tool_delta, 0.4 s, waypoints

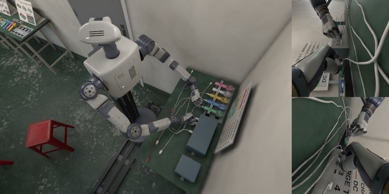R 252 1164 418, 73 58 -36, 45 -2 89, 2, tips 16 35 124, 16 59 125, 6 45 62, -10 43 56, -22 41 51. L 327 1163 564, 63 57 -52, 45 28 85, 0, tips 15 -36 124, 16 -58 125, 7 -45 62, -10 -43 56, -22 -41 51. Base. Camera 1214, -10 86 50, 99 11 0

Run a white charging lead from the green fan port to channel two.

R500500500500500500498t503533484i508462476r500500500l501499501 L496499503500500500500t505462479i507536478m500500500r500500499l501501501 B500500500
